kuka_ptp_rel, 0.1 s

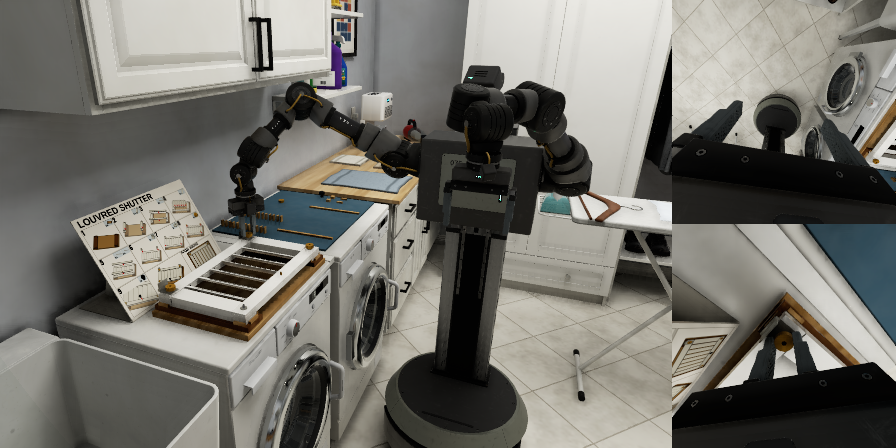R joints -17 124 -30 93 -38 30 47, 329 -703 88, 0 0 -100, -83 55 0, 25. L joints 133 -16 -148 46 -74 76 140, 605 60 336, 0 0 -100, 0 -100 0, 110. Torso joints 689. Base. Camera 1558 152 692, -85 -37 -37, -40 92 0

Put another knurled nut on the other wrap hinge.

R: PTP_REL {A1 -0.65, A2 1.07, A3 -1.18, A4 0.52, A5 2.44, A6 0.24, A7 -9.56}
R: GRIP(39.5)
L: PTP_REL {A1 0.09, A2 0.09, A3 0.17, A4 0.12, A5 -0.15, A6 -0.12, A7 -0.07}
